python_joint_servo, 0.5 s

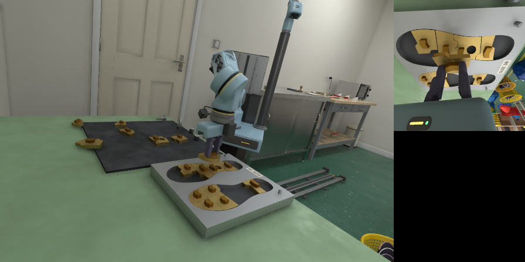R joints 5 62 32 46 -55 91 -73, 749 73 91, 0 0 -100, -90 45 0, 25. Torso joints 402. Camera 1356 172 336, -92 -25 -31, -31 94 17
arm.servo_j([0.084, 1.087, 0.553, 0.811, -0.969, 1.596, -1.266])
arm.gripper.move(0.025)
torso.move(0.402)

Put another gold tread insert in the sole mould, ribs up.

arm.servo_j([0.002, 1.110, 0.603, 0.789, -1.023, 1.613, -1.770])
arm.gripper.move(0.000)
